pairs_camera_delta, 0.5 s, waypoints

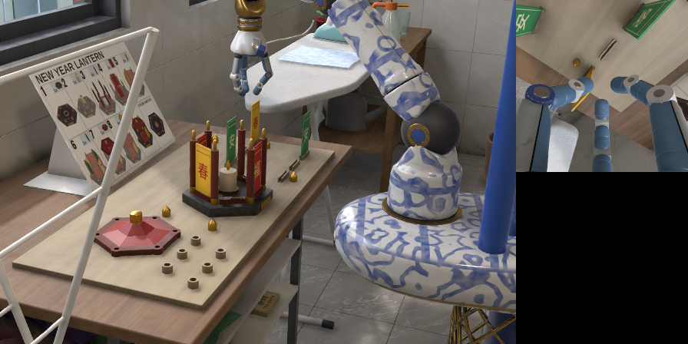R -24 -208 1889, -2 94 35, -98 -9 18, 24, tips 0 -20 146, 17 10 146, -17 10 146. Base. Camera 671, 3 -93 -36

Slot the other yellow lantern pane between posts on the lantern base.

position x=+17 y=+1 z=+73 rotation rx=+0.2 ry=+8.1 rz=+3.4 grip=+1 thumb thumb_x=+0 thumb_y=+0 thumb_z=+0 index index_x=+0 index_y=+0 index_z=+0 middle middle_x=+0 middle_y=+0 middle_z=+0 | base forward=+0 left=+0 turn_left=+0.0
